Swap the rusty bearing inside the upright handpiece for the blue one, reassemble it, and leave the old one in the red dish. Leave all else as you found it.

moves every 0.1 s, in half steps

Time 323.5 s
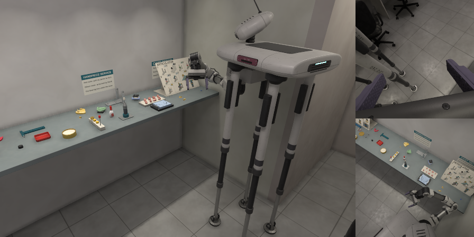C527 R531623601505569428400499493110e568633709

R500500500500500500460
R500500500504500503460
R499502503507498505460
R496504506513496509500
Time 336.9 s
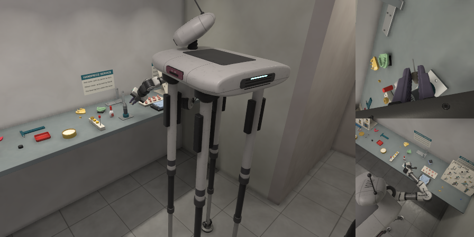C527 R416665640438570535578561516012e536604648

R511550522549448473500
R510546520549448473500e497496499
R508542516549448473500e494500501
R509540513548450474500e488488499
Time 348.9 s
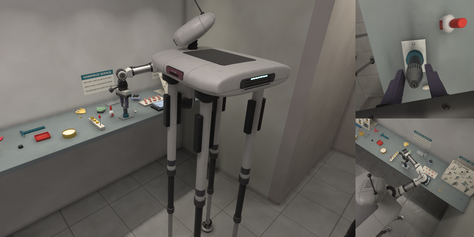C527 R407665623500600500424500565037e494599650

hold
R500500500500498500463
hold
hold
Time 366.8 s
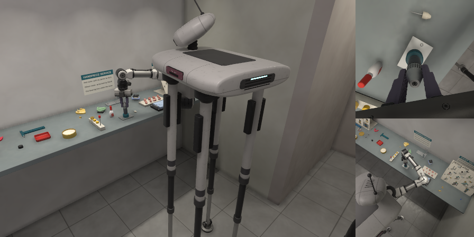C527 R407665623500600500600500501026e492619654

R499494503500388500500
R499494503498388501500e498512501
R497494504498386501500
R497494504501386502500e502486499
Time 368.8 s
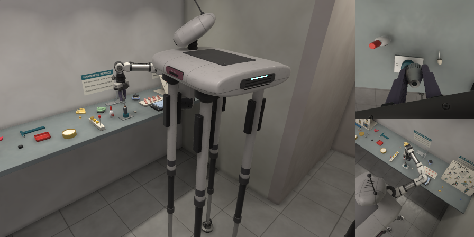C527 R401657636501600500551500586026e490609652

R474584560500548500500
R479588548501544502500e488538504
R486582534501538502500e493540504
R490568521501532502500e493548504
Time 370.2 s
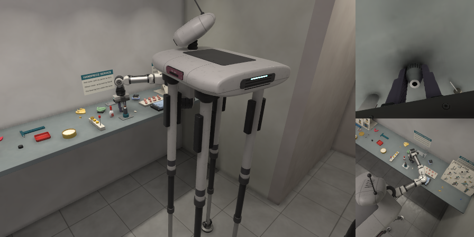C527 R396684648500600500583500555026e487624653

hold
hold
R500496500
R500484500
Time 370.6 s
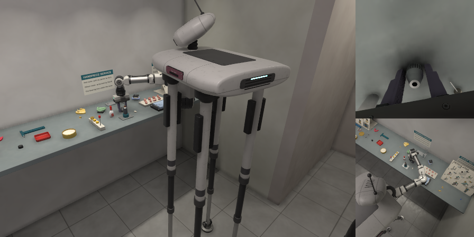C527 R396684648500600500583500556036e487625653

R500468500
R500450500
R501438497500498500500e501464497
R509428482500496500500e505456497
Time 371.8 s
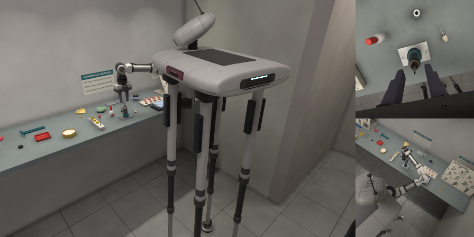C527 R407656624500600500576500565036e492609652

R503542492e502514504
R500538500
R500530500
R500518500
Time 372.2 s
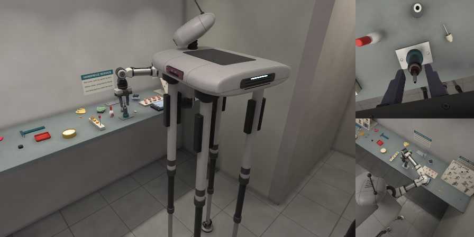C527 R407664623500600500576500565036e492613653

hold
hold
hold
R500502500500500500464
hold
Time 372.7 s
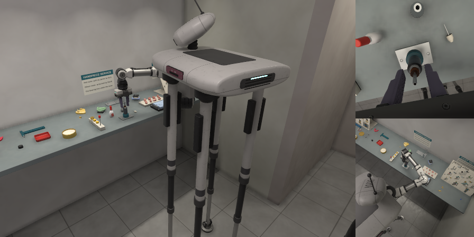C527 R407664623500600500576500565036e492613653

R501502497
hold
hold
hold
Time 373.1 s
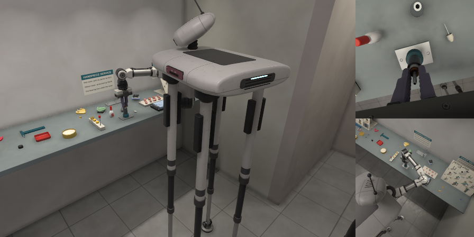C527 R407664623500600500576500565015e492613653

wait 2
R498496501
R498492501
R498488501
R498484501501500502500
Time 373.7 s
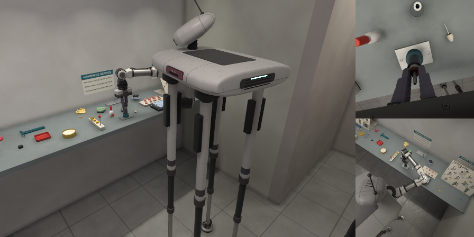C527 R407664623501600499576500565015e492613653

R500484500
hold
hold
hold
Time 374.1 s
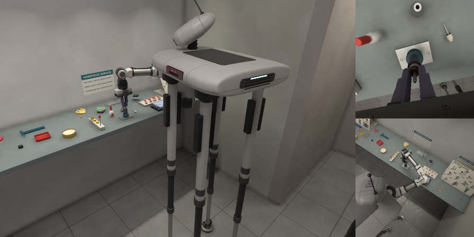C527 R407663623500600500576500565015e493613653

R500478500
R500464500
R500456500
R500456500e499472494
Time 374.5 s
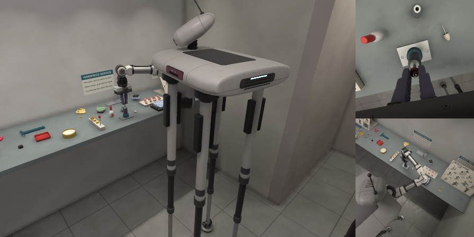C527 R407658623500600500576500565015e492611653

R498450501501498502500
R497452499501494506500
R491466491501490511500
R477486480503486516500
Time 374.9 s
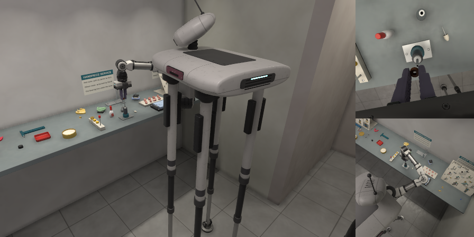C527 R405649622494600500573504568015e493607652

R456500461504480522500e483504497
R440500442506478526500
R430500430505478524500
R423502424506480521500e439504485
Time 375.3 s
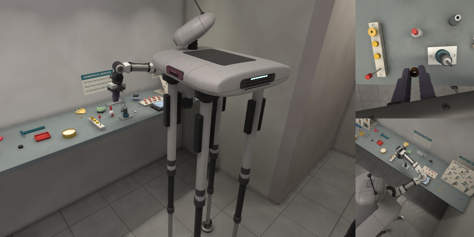C527 R395649612479598502561511578015e487608651

R422506423506482521500e434500479
R422508423507484519500e433502477
R423510424507484519500e428502471
R423512424507486519500e428502467
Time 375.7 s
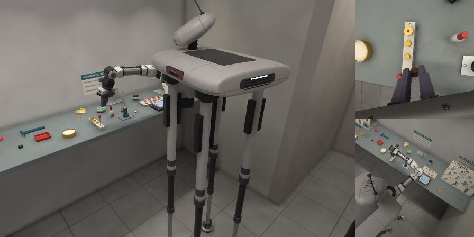C527 R376651593464593504548515587015e472608645

R423512424506486517500e428502462
R423512424508486516500e429504459
R423512426508486516500e431504456
R423516426509488518500e430506450
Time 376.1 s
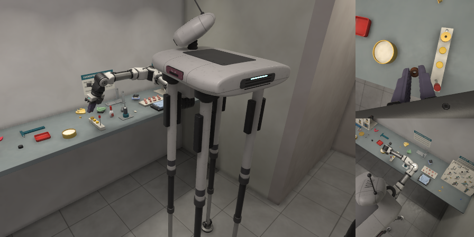C527 R360654577453588505537515592015e456609637

R422516427509488518500e434508448
R422516427509486518500e438508446
R420516428512486519500
R421516430512486519500
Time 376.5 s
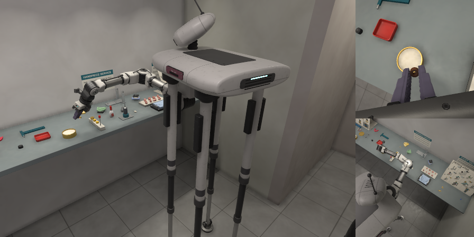C527 R343657561442581506526512596015e443611625

R419518431514486520500
R420518437516484523500
R431516451516484523500e464510451
R448512468514488520500
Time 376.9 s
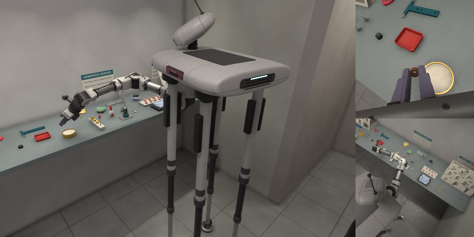C527 R328660549430571507514504599015e433614612

R468506485512492514500
R481504494507494510500
hold
R498502501501498502500
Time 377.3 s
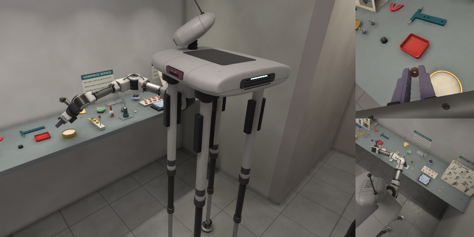C527 R325661547425566508511500599015e431615609

hold
hold
R484506503
R464514504
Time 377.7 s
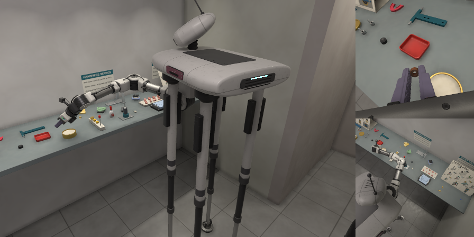C527 R323662548425566508510500599015e431616609

R441524507
R424530509
R416536510
R413540509
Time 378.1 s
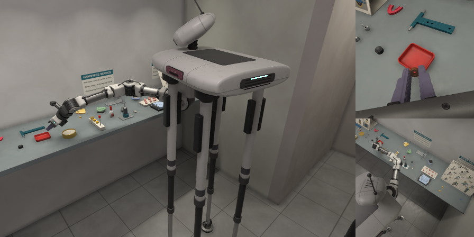C527 R307668550425566508510500599015e425622600

R416546510
R424550509
R449550505
R475546503
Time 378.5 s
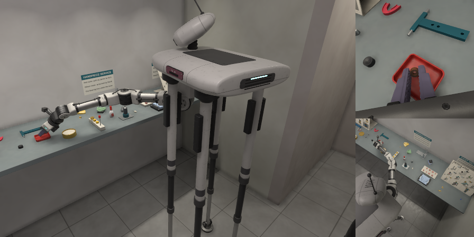C527 R294679551425566508510500599015e420631584

R492536502
R498526501
R500512500
R500512500
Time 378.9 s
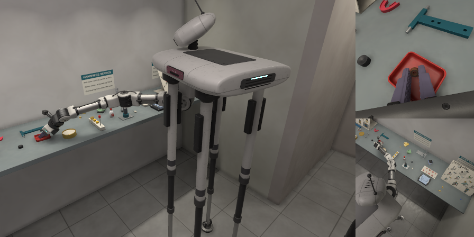C527 R293682551424565508510500599015e420634582

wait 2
R500508500499502498514
R500506500
R500504500
hold
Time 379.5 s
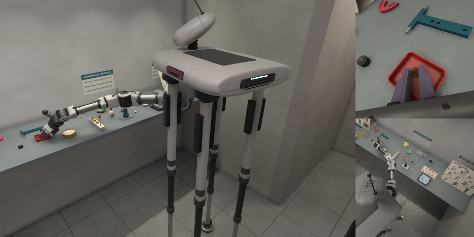C527 R293682551425565508511500599015e420634582

hold
R500502500
R502490499
R504474500e500480509
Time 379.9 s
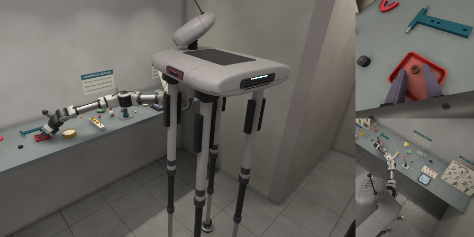C527 R293681551425566508511500599029e420633582

R509452500e503468519
R513444500e505464524
R515454499
R513468498
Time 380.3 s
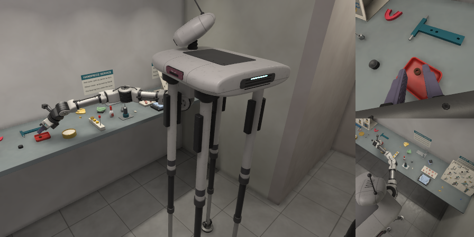C527 R296671551425565508511500599029e421627586

R508486498
hold
hold
R500500500
R500498500500500500503
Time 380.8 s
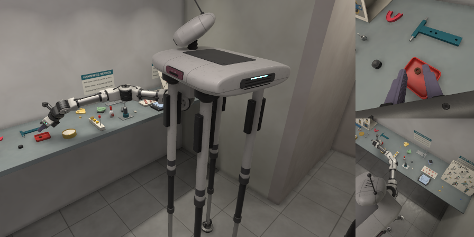C527 R297669551425566508511500599029e421626588

R504490503498504496500
R509480509496510493500
R529468523494516492500
R550462538492522488500
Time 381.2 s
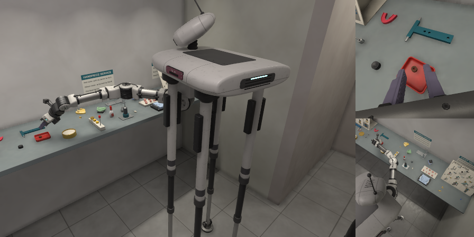C527 R301664554429569512520503598032e422623589

R570462557492524488500e524458566
R583468564494524487500e534460577
R589476572495522489500e542464584
R591482571496520491500e548470583
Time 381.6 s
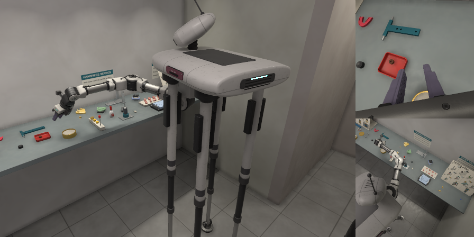C527 R317658568437575520536505593032e429615605

R592486573496518493500e554472583
R592488573496516493500e560474580
R592490573496516493500
R593492570496516493500
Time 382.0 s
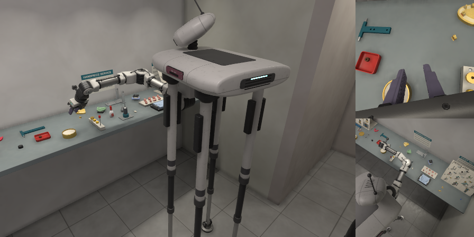C527 R336656583443578525547506588032e441610622

R593494570497514495500
R592494573499514494500e573480562
R592496573499514494500e575482557
R591496571497514495500e580484554
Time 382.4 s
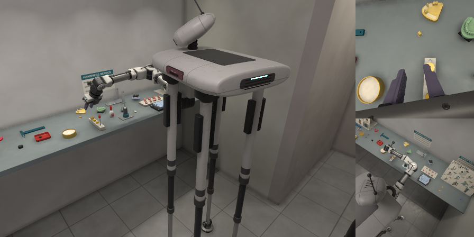C527 R355654598448580529555505583032e455606635

R591498571498514496500e586486551
R592498573500512496500
R593498570500512496500
R591498571498512496500
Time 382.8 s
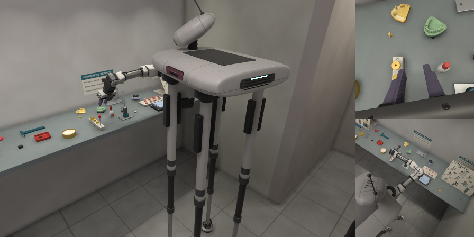C527 R374654613453582533562505578032e474605645

R591500571498512496500e596494531
R591500571500512496500e597492526
R590500569500512496500e599496520
R590502569500512496500e601500515
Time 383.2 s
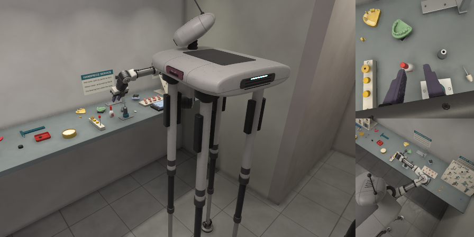C527 R393654628457583537569503572032e495604651

R588502570501512497500e603502509
R588502570501512497500e602502503
R590502569499512498500
R590502569499512498500
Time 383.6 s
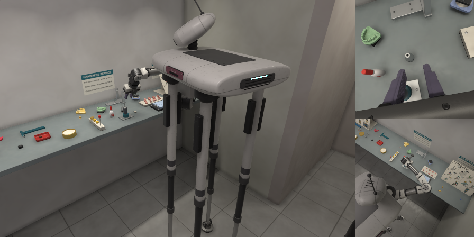C527 R412654643462583540575503566032e517605652

R588502570501512497500
R588502570501512497500e598506478
R587504568501512497500e597510475
R588504570501512497500e592512470
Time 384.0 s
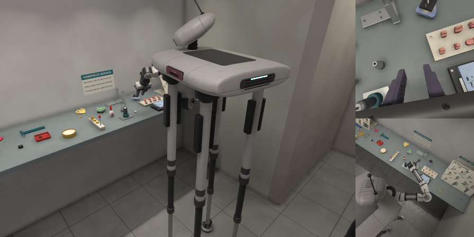C527 R431655658467584544580501560032e538607648

R588504570502512499500e588514466
R588504570502512499500e583512461
R588506570502512499500e578514459
R588506570501512497500
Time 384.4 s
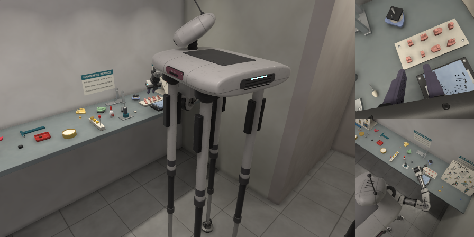C527 R450656673471583547585500553032e556611641

R588504570501512497500
R588506570502510499500
R589506572502512499500e551512459
R588506570504512498500
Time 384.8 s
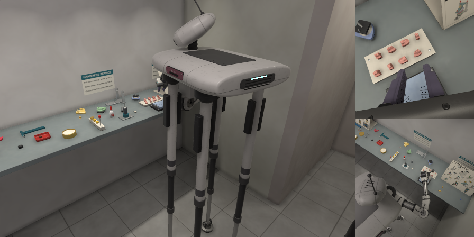C527 R469657688476583550589499545032e568614632

R588506570504512498500
R588508570503512501500
R588508570503512501500e531512469
R588508570504512498500
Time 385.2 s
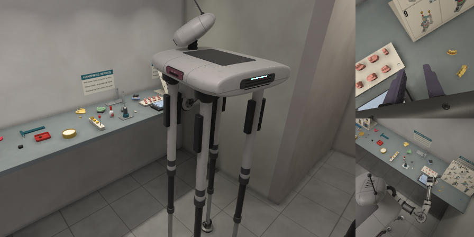C527 R487658703480582554593498538032e576618625

R588508570504514498500
R588510570504514500500
R587510573504514500500e512514488
R589510572504514500500e507510492
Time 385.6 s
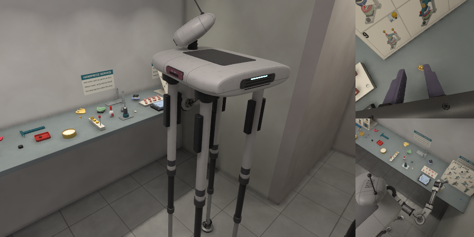C527 R506661718486581557596497528032e579621622

R586510571504514500500e504512496
R588512570504514500500e502514499
R589512572507516501500e499516503
R589512572507516501500e496514506
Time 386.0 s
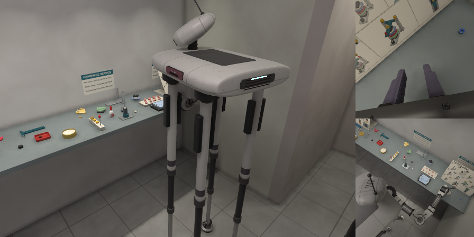C527 R523663732491579561598496519032e580624621

R587514573507518501500
R586516574509518500500
R585522572510520502500
R584522570513524503500
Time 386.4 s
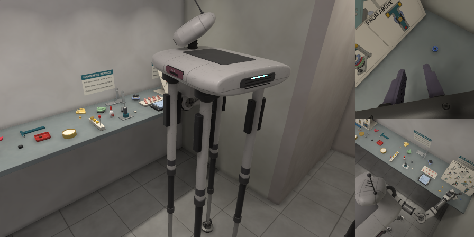C527 R543667749500575566600497504032e577628625

R571522563513526503500e479520521
R554522551513524503500e482516518
R531518531513518503500e490512512
R514514515510514502500
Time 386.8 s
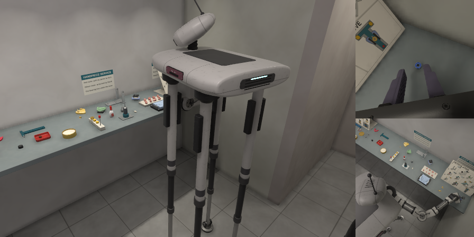C527 R553671758509569572599500488032e574632628

hold
hold
hold
hold
R502510508
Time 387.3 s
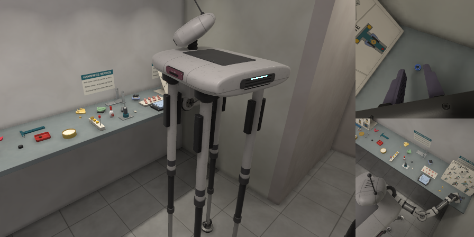C527 R554672758510568572599500486032e573632628

R504520518
R505532524
R506536526
R505536524
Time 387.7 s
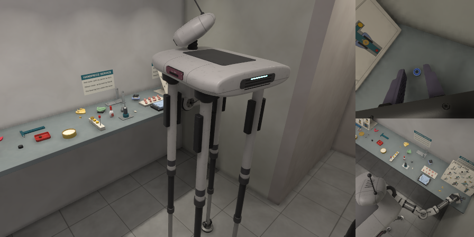C527 R555678763510568572599500486032e570636632

R503530521
R503524514
R503516510
hold
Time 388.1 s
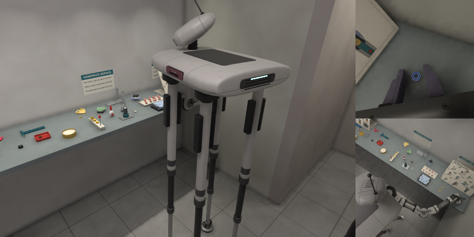C527 R555683766510568572599500486032e566638634

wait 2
R500500500500500500468
hold
R499500498
R499500498
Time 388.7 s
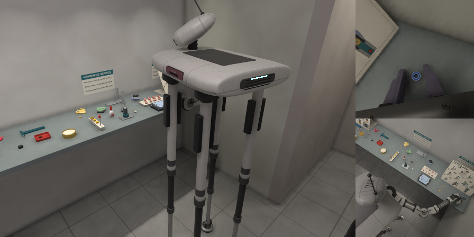C527 R555683766510568572599500486023e566638634

hold
hold
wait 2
R500494500
R497484499497496499500
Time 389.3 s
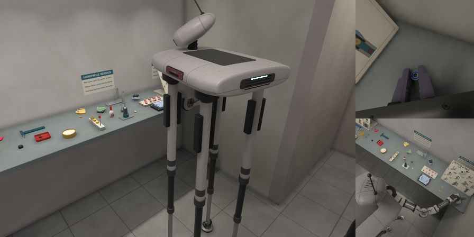C527 R555683766510568572599500486014e566638634

R488474490495488498500
R472470474492480497500
R450468453490474498500
R429468437488472499500e534472470
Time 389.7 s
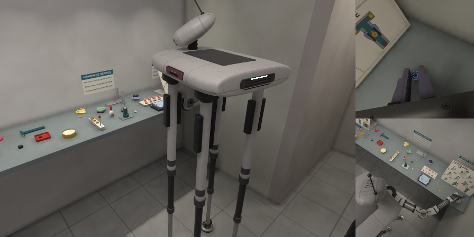C527 R549677761502572569600498499014e570635632

R417470427488474499500
R415474424491478500500
R415476422493480499500
R415476422496480500500
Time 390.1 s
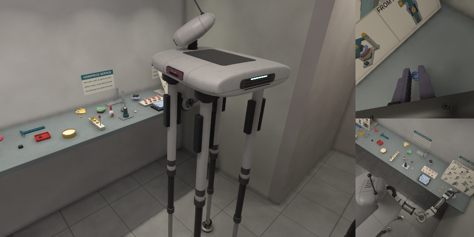C527 R532671745492576564599497516014e576631625

R413476423496482500500e519478480
R415478424494482501500e513478487
R415480422494484501500e508478489
R415480422496484502500e508484489
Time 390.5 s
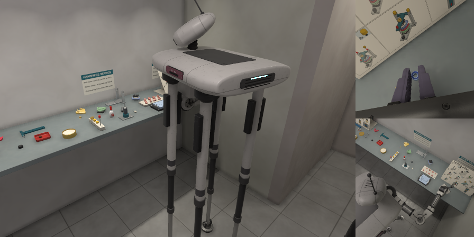C527 R514666729484578560596498528014e580626621

R413480423498484501500e505486493
R415478424498484501500e498486501
R415482422496486502500e496486504
R415482422496486502500e493486508
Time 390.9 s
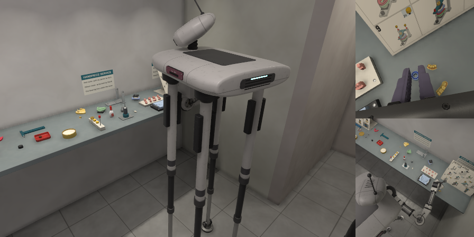C527 R496662712477579557592499539014e580624621

R415482424498484501500e488484512
R415482424498484501500e486484516
R415484424498486501500e483482520
R415484424498486501500
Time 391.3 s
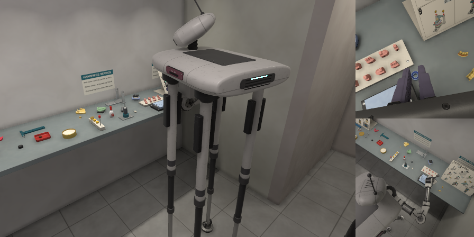C527 R479658696471579554588500548014e577620624

R415482424499486503500
R415484424499486503500
R415484424501484502500
R415484424501484502500e456478537
